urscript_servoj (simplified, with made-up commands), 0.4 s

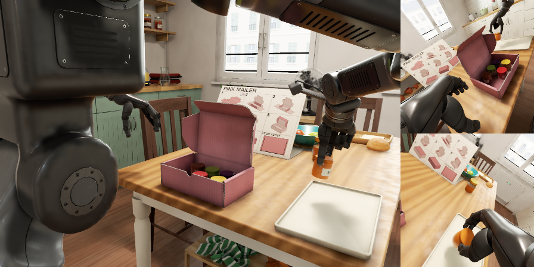R joints 62 55 -79 92 56 -44 42, 541 -271 131, -2 13 -99, 99 10 0, 36, tips 15 21 124, 24 71 125, 6 74 125, -10 42 56, -21 41 51. L joints 23 73 -44 118 73 -34 7, 390 242 153, 0 -25 -97, -84 52 -13, 76, tips 15 -1 124, 21 -92 125, 4 -92 125, -13 -93 122, -28 -94 107. Torso joints 352. Base. Camera -218 -454 353, 78 59 -22, 61 -79 1
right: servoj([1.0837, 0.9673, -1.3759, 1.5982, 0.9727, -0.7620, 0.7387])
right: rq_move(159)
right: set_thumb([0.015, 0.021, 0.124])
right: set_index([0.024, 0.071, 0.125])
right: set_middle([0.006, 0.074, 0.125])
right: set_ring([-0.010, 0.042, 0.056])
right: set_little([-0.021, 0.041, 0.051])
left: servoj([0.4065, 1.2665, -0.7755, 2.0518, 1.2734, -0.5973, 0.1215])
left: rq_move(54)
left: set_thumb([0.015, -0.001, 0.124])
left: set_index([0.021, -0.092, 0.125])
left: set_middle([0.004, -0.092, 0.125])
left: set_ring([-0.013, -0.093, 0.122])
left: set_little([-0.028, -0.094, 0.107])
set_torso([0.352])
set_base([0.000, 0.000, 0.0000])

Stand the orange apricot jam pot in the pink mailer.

right: servoj([1.0454, 1.0420, -1.4175, 1.9052, 0.8918, -0.7743, 0.7673])
right: rq_move(199)
right: set_thumb([0.015, 0.034, 0.121])
right: set_index([0.023, 0.067, 0.124])
right: set_middle([0.006, 0.066, 0.123])
right: set_ring([-0.010, 0.042, 0.057])
left: servoj([0.4053, 1.2652, -0.7764, 2.0504, 1.2713, -0.5958, 0.1212])
left: set_thumb([0.016, -0.001, 0.124])
left: set_little([-0.028, -0.095, 0.107])
set_torso([0.353])
set_base([0.000, 0.000, -0.0002])
